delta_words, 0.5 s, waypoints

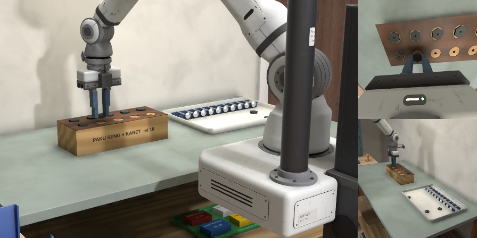R -213 404 1573, 0 100 0, 81 0 58, 22. Base. Camera 506, 0 26 97, 100 0 0

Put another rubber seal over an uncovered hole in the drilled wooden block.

R down 15 away 1 close 6 B500500500
